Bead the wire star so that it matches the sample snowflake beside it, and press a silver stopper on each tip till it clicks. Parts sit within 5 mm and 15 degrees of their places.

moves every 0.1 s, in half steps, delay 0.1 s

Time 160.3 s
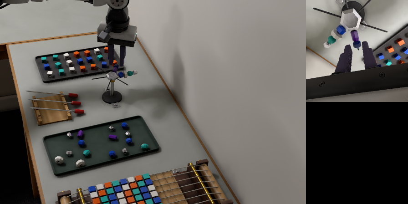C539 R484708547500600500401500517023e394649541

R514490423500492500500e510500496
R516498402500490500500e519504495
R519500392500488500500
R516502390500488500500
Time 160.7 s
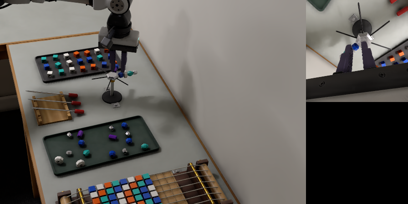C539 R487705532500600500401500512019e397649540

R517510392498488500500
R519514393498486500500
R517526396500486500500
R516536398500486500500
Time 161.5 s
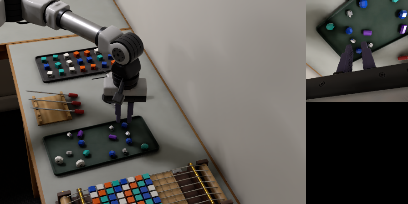C539 R493716486499600500400499492019e415653531

R507536454
R504526477500498500500
R502512489
hold
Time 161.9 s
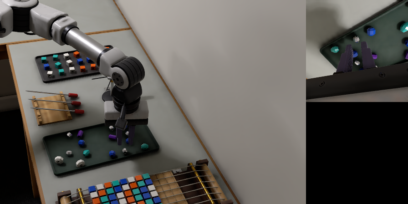C539 R495724476500600500401500488019e421657527

hold
hold
hold
hold
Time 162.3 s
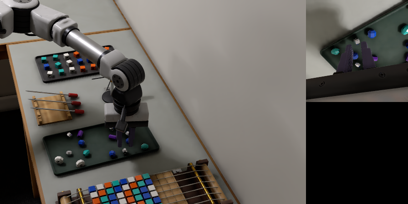C539 R495725475500600500401500488019e421657527

hold
hold
hold
hold
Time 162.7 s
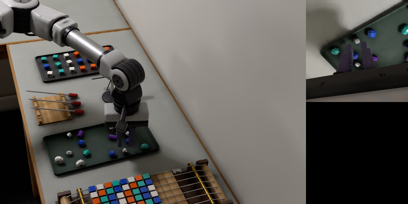C539 R495725475500600500401500488019e421657527

hold
hold
hold
hold
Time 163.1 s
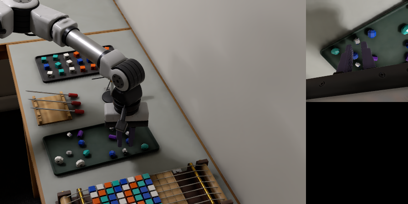C539 R495725475500600500401500488019e421657527

hold
hold
hold
hold
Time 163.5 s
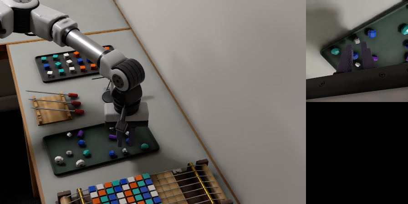C539 R495725475500600500401500488019e421657527

hold
R500512500500498500500e500516500
R498524500e500518500
R498528500e498516500
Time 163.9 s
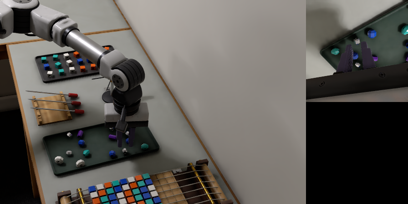C539 R495726475500600500401500487019e421659527

R500520502
R500516500
R500510500
hold
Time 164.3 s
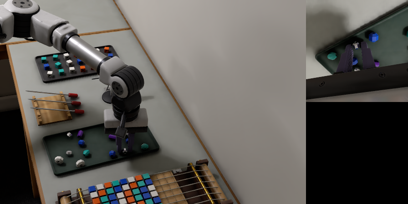C539 R494731475500600500401500487019e421661527

hold
R500500500500500500481
hold
hold
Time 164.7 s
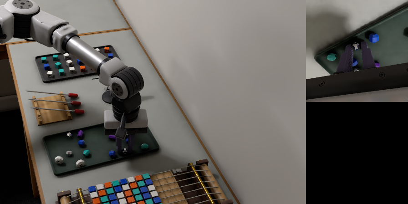C539 R494731475500600500401500487019e421661527

hold
hold
hold
hold
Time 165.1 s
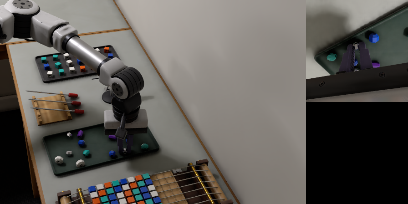C539 R494731475500600500401500487012e421661527

hold
hold
hold
R500486500
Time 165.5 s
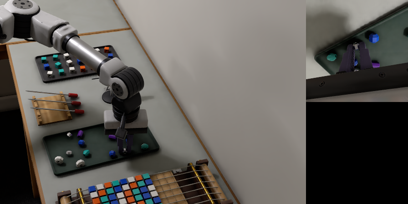C539 R494731475500600500401500487012e421661527

R500468502
R498448512
R496436527500502500500
R493440554500506500500
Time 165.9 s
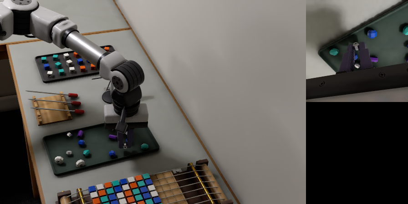C539 R494725476500600500401500487012e420658528

R489450579500508502500
R489454591500510502500
R489456593500512500500
R487462595500512500500
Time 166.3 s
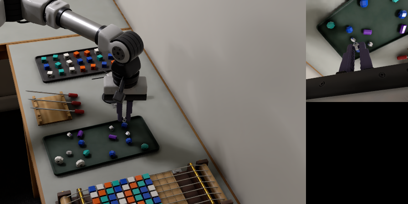C539 R492712494500600500400500494012e410650534

R486470598500512500500
R488480601500512500500
R488490601502512500500e468500513
R486496602502512500500e471504511
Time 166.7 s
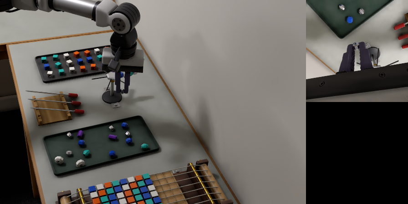C539 R490706513500600499400500502012e403648538

R487500604500512500500e473504510
R487500604500512500500e477500508
R486500602502512500500e485500507
R487504593502510500500
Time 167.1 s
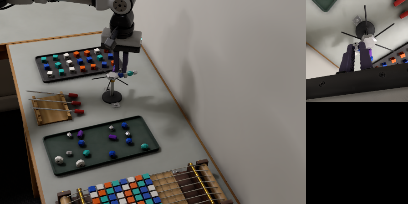C539 R488705536500600499401500511012e398648540

R489504583502508500500
R491520556
R497530531
R500532514
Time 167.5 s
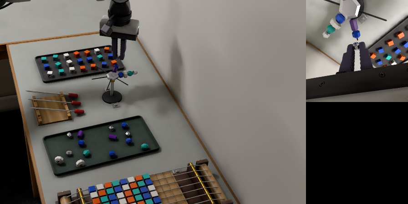C539 R486707553500600500402500517012e396650540

R501526504
R500514500
hold
hold
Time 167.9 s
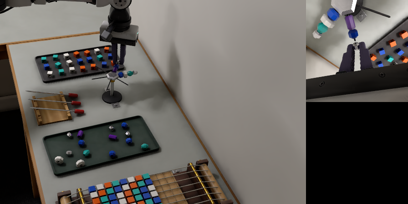C539 R486713555500600500402500517012e396652540

hold
hold
hold
hold
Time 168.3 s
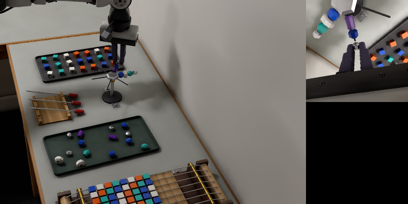C539 R486713555500600500401500517012e396652540

hold
hold
hold
hold
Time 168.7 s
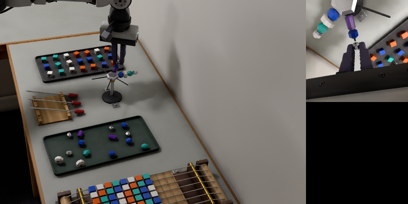C539 R486713555500600500401500517012e396652540

hold
hold
hold
hold
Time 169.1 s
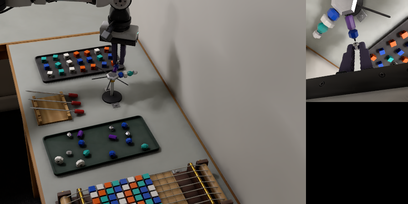C539 R486713555500600500401500517012e396652540

hold
hold
hold
R500500498498500500500
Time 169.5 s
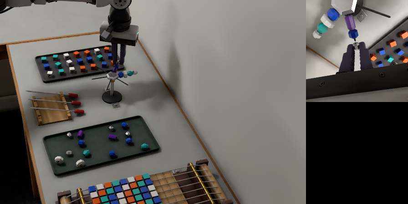C539 R486713555500600500401500517012e396652540

R499498494
R498498488
R495500485
R497500482
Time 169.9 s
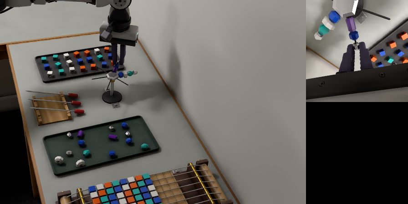C539 R485712553500600499401500517012e396652540

R497500482
R497500482
R496500478
R496500478
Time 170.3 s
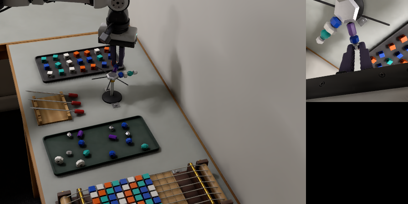C539 R485712552501600501401501516012e394652541

hold
R498500490494502503500
R500500500
R501500504
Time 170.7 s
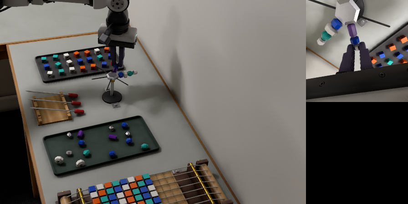C539 R485713551501600501401500517012e395652541

R501500506
R501500506
hold
hold
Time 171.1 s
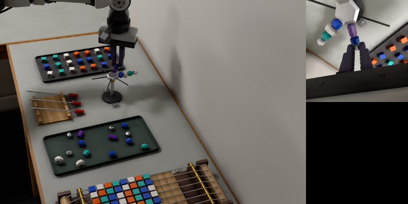C539 R485713551499600499402500518012e396652540

hold
hold
hold
R501500508
